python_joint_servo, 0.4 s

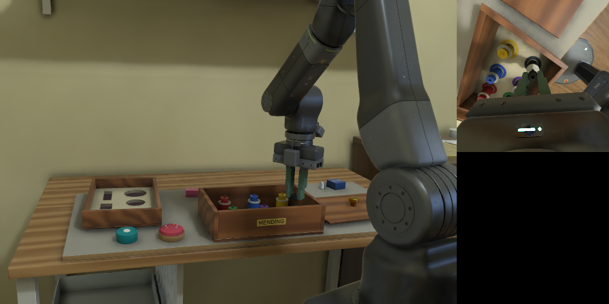R joints 4 30 105 0 46 64, 444 -91 100, 0 0 -100, -92 -38 0, 19. Torso joints 453. Base. Camera -307 580 421, 82 -52 -22, -53 -85 4
arm.servo_j([0.068, 0.515, 1.834, 0.003, 0.795, 1.110])
arm.gripper.move(0.019)
torso.move(0.453)
base.move(0.000, 0.000, 0.000)

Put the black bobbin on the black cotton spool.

arm.servo_j([0.067, 0.556, 1.850, 0.004, 0.738, 1.111])
arm.gripper.move(0.009)
